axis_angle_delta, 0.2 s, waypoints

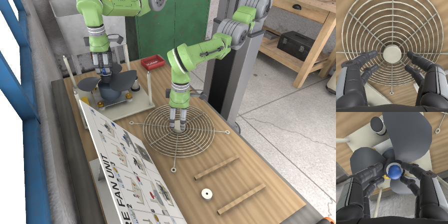R 655 -28 161, 0 0 -100, 51 86 -1, 39, tips 18 -27 147, 18 28 147, -18 27 147, -18 -27 146. L 521 300 62, -1 0 -100, 69 73 -1, 63, tips 18 39 147, 18 -39 147, -18 -40 147, -18 39 146. Base. Camera 877 728 630, -42 -59 -69, -82 58 1

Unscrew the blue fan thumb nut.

right position: -2.4 1.2 0.0; rotation: -0.01 0.02 -1.00 2.8; gripper: 1.2; thumb: 0.0 0.8 -0.2; index: 0.0 -1.2 -0.3; middle: 0.0 -1.2 -0.3; ring: 0.0 1.1 -0.3
left position: 0.0 0.0 0.0; gripper: 6.3; thumb: 0.0 0.1 0.0; index: 0.0 0.0 0.0; middle: 0.0 0.0 0.0; ring: 0.0 0.0 0.0
base: 0.0 0.0 0.0
